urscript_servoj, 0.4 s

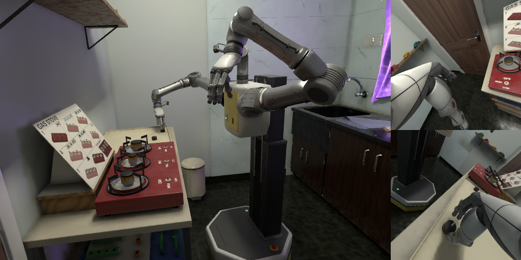R joints 57 97 -72 93 140 -72 -95, 472 -535 46, 0 0 -100, -2 100 0, 43, tips 14 21 134, 25 80 135, 7 81 135, -11 43 71. L joints 110 120 -62 117 -88 111 -120, 342 479 407, 0 0 -100, -71 -70 0, 104, tips 9 10 133, 25 -112 135, 6 -113 135, -11 -113 131. Torso joints 656. Base. Camera 605 1256 535, -20 -94 -28, -97 23 -4
servoj([0.9957, 1.6951, -1.2528, 1.6203, 2.4443, -1.2585, -1.6588]) # right
rq_move(150) # right
set_thumb([0.014, 0.021, 0.134]) # right
set_index([0.025, 0.080, 0.135]) # right
set_middle([0.007, 0.081, 0.135]) # right
set_ring([-0.011, 0.043, 0.071]) # right
servoj([1.9171, 2.0943, -1.0892, 2.0418, -1.5442, 1.9365, -2.1003]) # left
rq_move(0) # left
set_thumb([0.009, 0.010, 0.133]) # left
set_index([0.025, -0.112, 0.135]) # left
set_middle([0.006, -0.113, 0.135]) # left
set_ring([-0.011, -0.113, 0.131]) # left
set_torso([0.656])
set_base([0.000, 0.000, 0.0000])

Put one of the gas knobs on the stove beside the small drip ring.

servoj([1.0063, 1.6751, -1.3125, 1.6145, 2.4479, -1.2151, -1.6903]) # right
rq_move(149) # right
set_ring([-0.011, 0.043, 0.072]) # right
servoj([1.9172, 2.0956, -1.0893, 2.0427, -1.5439, 1.9360, -2.1005]) # left
